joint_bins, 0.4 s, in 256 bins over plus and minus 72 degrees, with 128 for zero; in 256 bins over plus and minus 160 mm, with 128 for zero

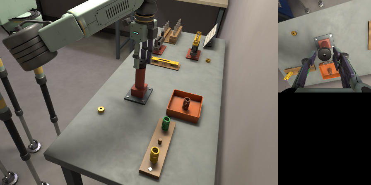R joints 54 108 -70 100 -68 106 -105, 686 -4 1014, 0 0 -100, 38 92 0, 50. Torso joints 606. Base. Camera 799 -657 1394, -13 77 -63, 98 21 5

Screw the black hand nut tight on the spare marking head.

127 126 129 128 127 129 60 22 128 128 128 128
